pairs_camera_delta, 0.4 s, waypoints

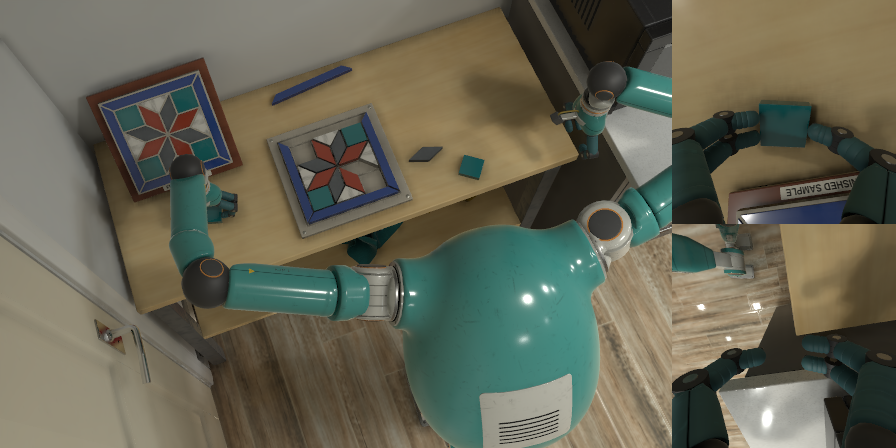R 527 -184 1647, 6 37 93, -21 -90 38, 35, tips 0 -27 129, 12 25 131, -12 25 131. L -295 -27 1792, 6 36 93, -100 6 4, 47, tips 0 33 130, 12 -32 131, -12 -32 131. Base. Camera 1649, -6 -36 -93

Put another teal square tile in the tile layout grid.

R: position x=+0 y=+1 z=-1 rotation rx=+0.3 ry=+0.2 rz=+0.4 grip=-1 thumb thumb_x=+0 thumb_y=+0 thumb_z=+1 index index_x=+0 index_y=+0 index_z=+0 middle middle_x=+0 middle_y=+0 middle_z=+0 | L: position x=+2 y=+1 z=+2 rotation rx=+0.2 ry=+0.2 rz=-0.4 grip=-2 thumb thumb_x=+0 thumb_y=+1 thumb_z=+3 index index_x=+0 index_y=+1 index_z=-1 middle middle_x=+0 middle_y=+2 middle_z=+0 | base forward=+0 left=+0 turn_left=+0.0
